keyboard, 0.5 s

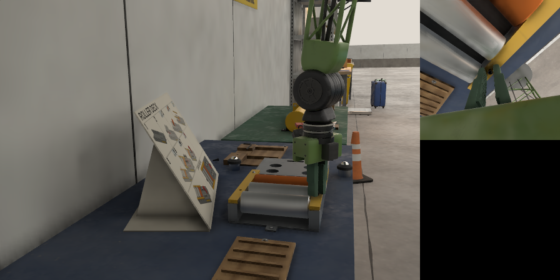R 232 329 913, 0 100 0, 82 0 58, 16. Base. Camera 384, -1 21 98, 100 3 0

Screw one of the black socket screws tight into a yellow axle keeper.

> q3 x8
